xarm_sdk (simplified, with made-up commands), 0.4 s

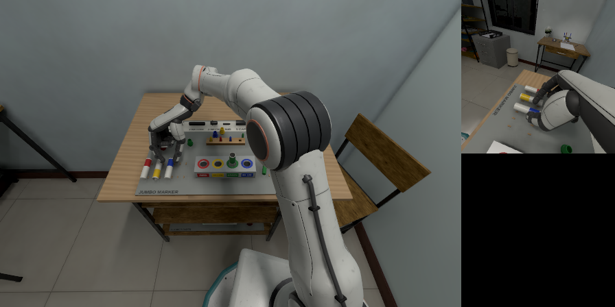R 386 503 873, -42 -9 -90, -26 97 3, 6, tips 30 43 177, 30 89 178, 8 51 103, -13 47 96, -28 48 88. Camera 15 178 1435, 61 16 -78, 26 -97 0
arm.set_servo_cartesian([386.2, 503.1, 872.6, 178.3, -25.4, -164.2])
arm.set_gripper_position(36)
arm.move_thumb(29.9, 43.1, 177.3)
arm.move_index(30.2, 89.4, 178.2)
arm.move_middle(8.1, 51.0, 102.7)
arm.move_ring(-13.1, 47.0, 96.1)
arm.move_little(-27.7, 48.0, 87.7)

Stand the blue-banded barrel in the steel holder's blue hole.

arm.set_servo_cartesian([388.0, 502.5, 849.3, 177.8, -25.0, -164.5])
arm.set_gripper_position(38)
arm.move_thumb(29.8, 43.3, 177.3)
arm.move_index(30.2, 90.2, 178.2)
arm.move_middle(8.1, 50.9, 102.7)
arm.move_ring(-13.5, 46.7, 94.6)
arm.move_little(-26.3, 48.4, 88.3)
